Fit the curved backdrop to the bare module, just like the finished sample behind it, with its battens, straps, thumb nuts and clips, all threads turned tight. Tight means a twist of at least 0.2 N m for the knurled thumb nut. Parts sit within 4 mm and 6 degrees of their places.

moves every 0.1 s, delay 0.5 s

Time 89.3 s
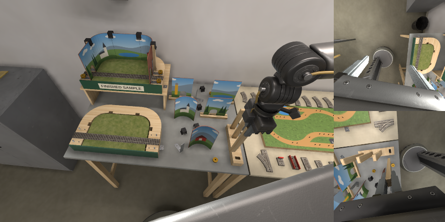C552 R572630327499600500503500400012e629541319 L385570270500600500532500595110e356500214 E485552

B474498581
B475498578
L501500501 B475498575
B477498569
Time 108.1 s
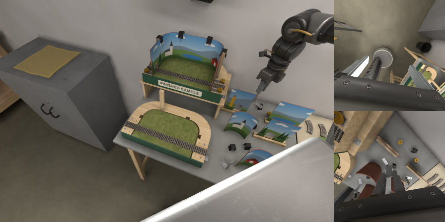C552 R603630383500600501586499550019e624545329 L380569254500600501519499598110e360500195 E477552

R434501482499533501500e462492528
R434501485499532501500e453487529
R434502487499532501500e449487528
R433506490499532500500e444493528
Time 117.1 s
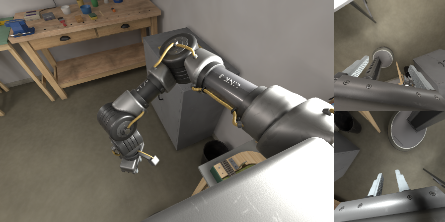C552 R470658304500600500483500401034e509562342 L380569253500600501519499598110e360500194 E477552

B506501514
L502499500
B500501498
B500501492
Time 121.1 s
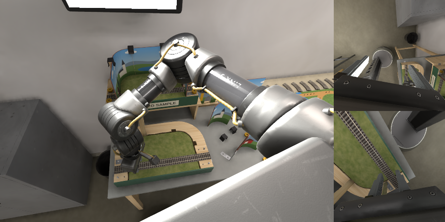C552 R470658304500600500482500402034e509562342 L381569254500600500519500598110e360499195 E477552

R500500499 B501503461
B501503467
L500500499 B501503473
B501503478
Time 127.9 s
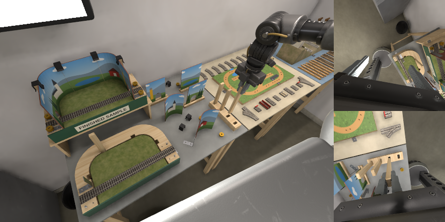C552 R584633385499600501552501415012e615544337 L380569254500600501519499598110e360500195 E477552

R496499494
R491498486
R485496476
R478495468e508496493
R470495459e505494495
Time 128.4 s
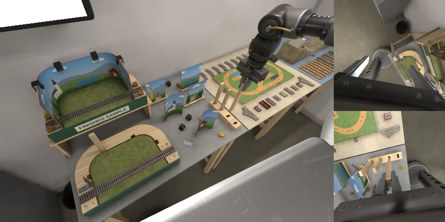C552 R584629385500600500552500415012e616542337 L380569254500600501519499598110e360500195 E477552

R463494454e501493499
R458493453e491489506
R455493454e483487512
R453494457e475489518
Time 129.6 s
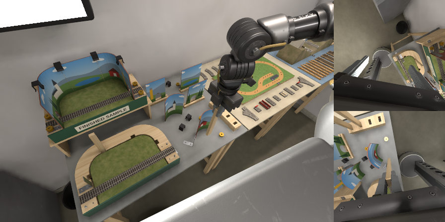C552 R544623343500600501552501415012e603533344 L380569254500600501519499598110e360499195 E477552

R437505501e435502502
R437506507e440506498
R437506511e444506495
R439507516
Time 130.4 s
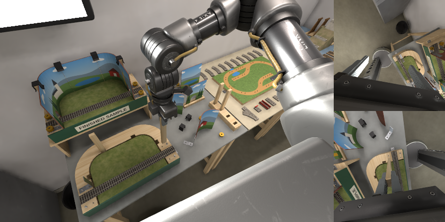C552 R492626335500600500552500415012e547531354 L380569254500600501519499598110e360500195 E477552

R471508516
R482509511
R491510507
R497507503
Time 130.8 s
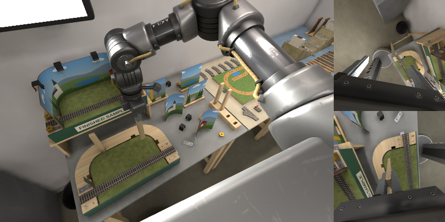C552 R468629342500600500552500415012e526535350 L380569254500600501519499598110e360500195 E477552

hold
hold
hold
hold
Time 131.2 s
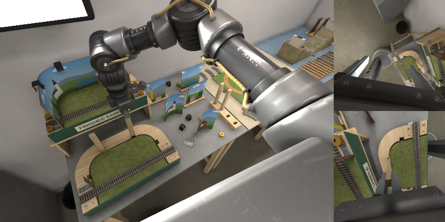C552 R457633347500600500552500415012e514539345 L380569254500600501519499598110e360500195 E477552

R500502500
R501504501
R501506501
R501506500
R500506500
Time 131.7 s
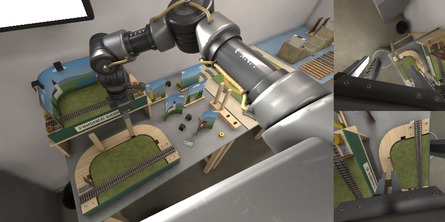C552 R456634347499600500552501415012e513540345 L380569254500600501519499598110e360500195 E477552

R500506500
R500506500
R500505500
R500505500
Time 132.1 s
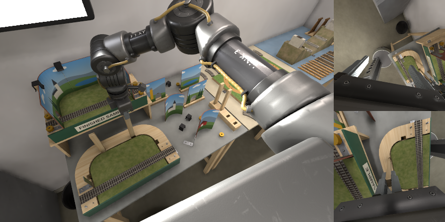C552 R456635347499600500552500415012e513541345 L380569254500600501519499598110e360500195 E477552

R500506500
R500506500
R500506500e498500499
R500505500
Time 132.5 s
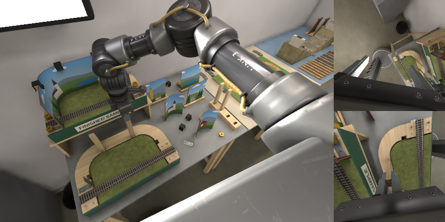C552 R456638347499600500552500415012e512543345 L380569254500600501519499598110e360500195 E477552

R501505500
R501506500
R501506500
R500505500
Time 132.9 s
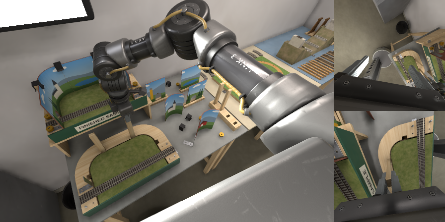C552 R456640347499600500552500415012e512545345 L380569254500600501519499598110e360500195 E477552

R500505500
R500506500
R500506500
R500506500
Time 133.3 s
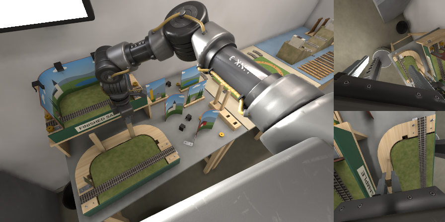C552 R456643347499600500552500415012e511546345 L380570254500600501519499598110e360500195 E477552

R501506500
R501504500
hold
hold
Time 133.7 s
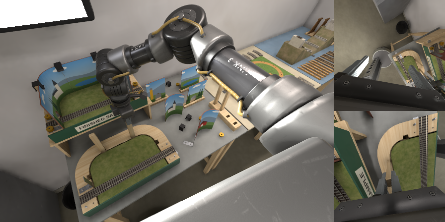C552 R456646347499600500552500415012e511548344 L380570254500600501519499598110e360500195 E477552

hold
R500500500500500500515
hold
hold
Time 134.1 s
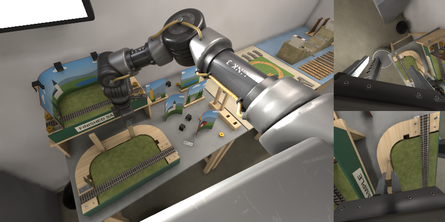C552 R456648347499600500552501415012e511549344 L380570254500600501519499598110e360500195 E477552

R500499500
hold
hold
hold
hold
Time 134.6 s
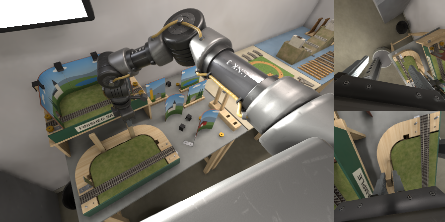C552 R456648347499600500552501415026e511549344 L380570254500600501519499598110e360500195 E477552

hold
hold
hold
hold
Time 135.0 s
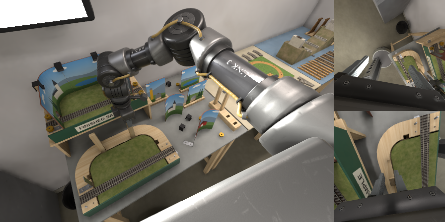C552 R456647347499600500552501415027e511549344 L380570254500600501519499598110e360500195 E477552

R502493500
R503485500500499500500
R505475499500498500500
R509471498500497500500
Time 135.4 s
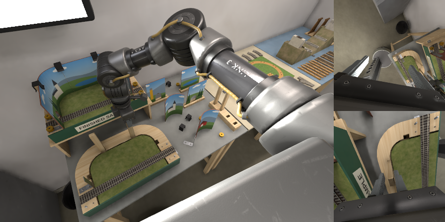C552 R456647347499600500552501415027e511549344 L380570254500600501519499598110e360500195 E477552

R515476496500494500500
R523486495500491500512
R534498494500487500500
R545507494500484500500e537495513
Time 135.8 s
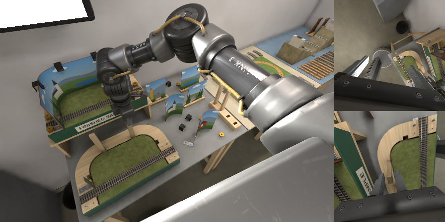C552 R457643347499600500553501415027e512547345 L380570254500600501519499598110e360500195 E477552

R553515494499481500500
R559519494499479499500
R560521495500479499500
R560522497500478500500
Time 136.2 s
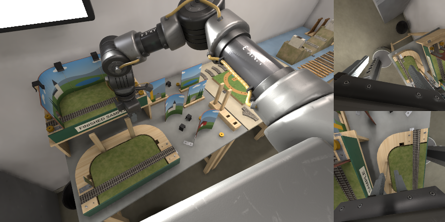C552 R464635346499600501562501421027e519540348 L380570254500600501519499598110e360500195 E477552

R560522499500478500500e549509505
R559521501500479500500e552514502
R560521503500478500500e557521499
R560521505500478499500e563525495 Le499498500
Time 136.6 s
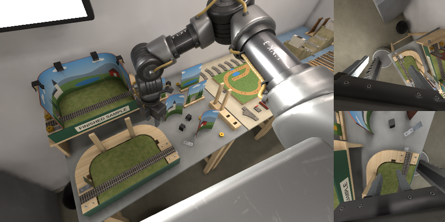C552 R487641344499600500581501442039e536539354 L380569254500600501519499598110e360500195 E477552

R561522507500478499500e563523490
R559522509500478500500
R557521511500478500500e558518481
R557521512500478500500
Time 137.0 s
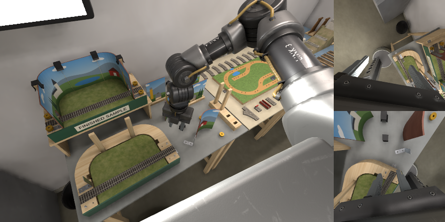C552 R512649344499600500595501469039e557543357 L380569254500600501519499598110e360499195 E477552

R557524514500479500500
R553526515501479500500e540516477
R548527515501481500500
R540527514501484500500
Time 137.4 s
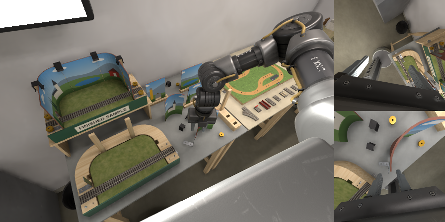C552 R536659348499600500600501501039e583553353 L380569254500600501519499598110e360500195 E477552

R528527511500489500500
R518526506500493500500
R509521503501496500500
R503514501501498500500
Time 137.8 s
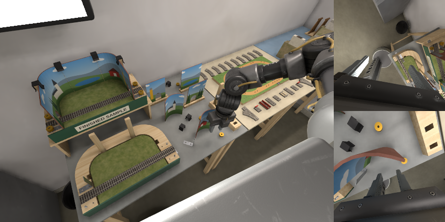C552 R560670354500600500595500531039e604560344 L380569254500600501519499598110e360500195 E477552

R501508500
hold
hold
hold
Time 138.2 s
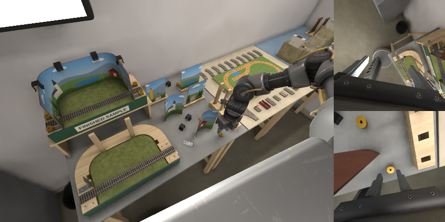C552 R571681358500600500589500545039e609565340 L380569254500600501519499598110e360500195 E477552

hold
R499505500
R500511500500499500500
R500514500e497512499
R500512501500499500500e498512498
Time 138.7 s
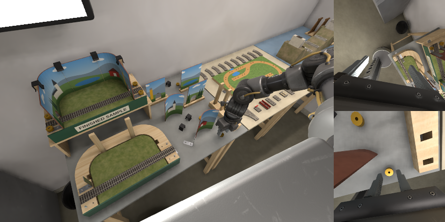C552 R571684358500600500589500546039e608568340 L380569254500600501519499598110e360500195 E477552

R500508500
hold
R500500499
R500499499500500500462
hold
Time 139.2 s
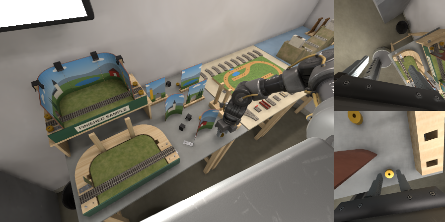C552 R571687358500600500589500546039e607570340 L380569254500600501519499598110e360500195 E477552

R500500500
hold
hold
hold
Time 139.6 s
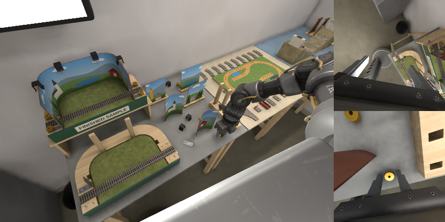C552 R571690358500600500588500547039e607572340 L380569254500600501519499598110e360500195 E477552

R500499500
R500494500
R500487500
R500477500
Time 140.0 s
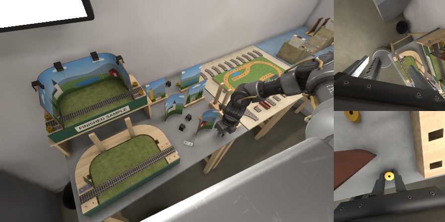C552 R571689358500600500588500547025e607572340 L380569254500600501519499598110e360500195 E477552

R500468500
R500464500
R500465500
R501473500
R500482500
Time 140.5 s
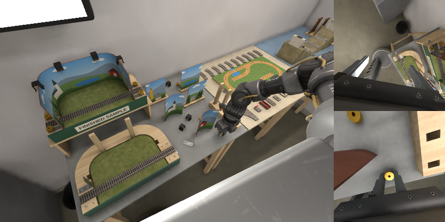C552 R571687358500600500588500547024e608571340 L380569254500600501519499598110e360500195 E477552

R500492500
hold
R500500500
hold
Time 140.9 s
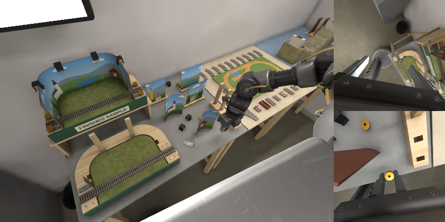C552 R571673358500600500588500547024e613563338 L380569254500600501519499598110e360500195 E477552

R499500499
R494498495
R487496491
R477494485
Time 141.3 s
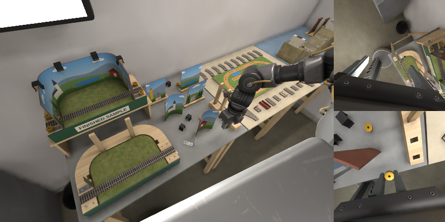C552 R571668358500600500588500547024e615561337 L380569254500600501519499598110e360500195 E477552

R467492479e482499513
R457490475e472498519
R447488474
R443489478
R440491482
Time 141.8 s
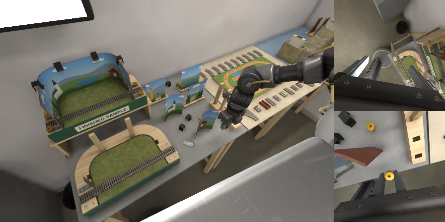C552 R568668356500600500588500547024e614561338 L380569254500600501519499598110e360500195 E477552

R438495488
R439499493
R442501498e440502514
R448501502
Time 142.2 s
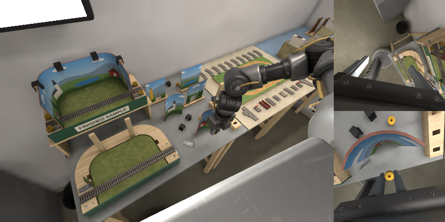C552 R551664347500600501588500547024e603561345 L380569254500600501519499598110e360500195 E477552

R457500505
R465501505
R476501505
R484500504
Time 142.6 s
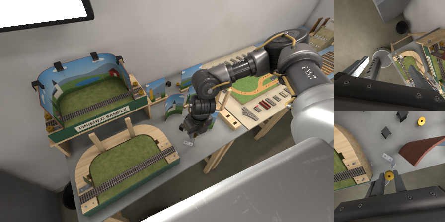C552 R526661341500600500588500547024e578563354 L380569254500600501519499598110e360500195 E477552

hold
R498500500
R500500500
hold
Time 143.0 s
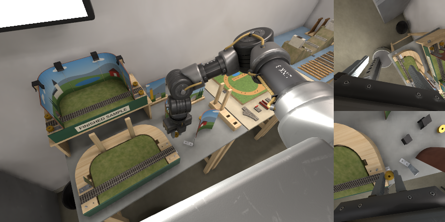C552 R507662342500600500588500547024e559564356 L381569254500600501519499598110e360500195 E477552

B500500501
B497500509
B492500524
B486500541
R499498497 L499499494 B482499555
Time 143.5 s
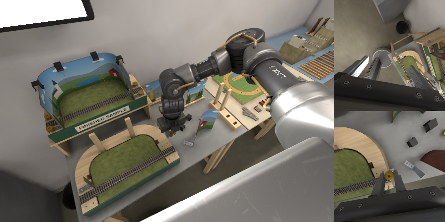C552 R503662343500600500588500547024e555564356 L380569254500600501519499598110e360500195 E477552

B478499565
B477499569
R500499499 L501500499 B477499568
B479499563
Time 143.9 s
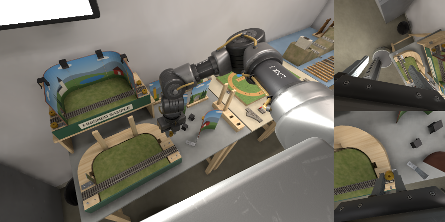C552 R503662342500600500588501547024e557564354 L380569253500600500519500598110e359500196 E477552

B482499554
B487499540
R501501501 B492500523
R501501502 L500500503
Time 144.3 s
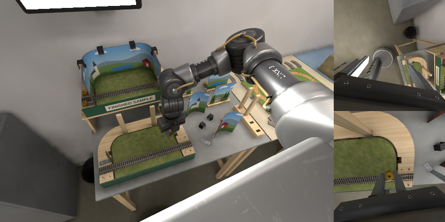C552 R503662343500600500588500547024e558564356 L380569253500600501519499598110e359500200 E477552

R502501503 L501500505
R502501503
hold
hold
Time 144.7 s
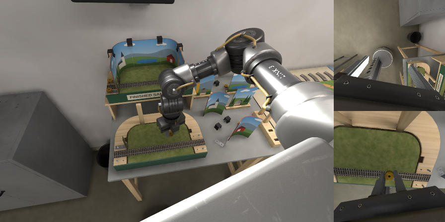C552 R502662343500600500588500547024e555564357 L380569253500600501519499598110e359500197 E477552

hold
hold
hold
hold
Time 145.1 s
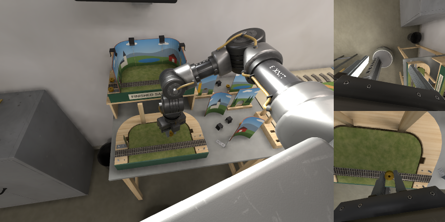C552 R503662342500600500588500547024e555564355 L380569254500600500519500598110e360500194 E477552

hold
R493497499500492500500
R484494497500483500500
R471490495500471500500
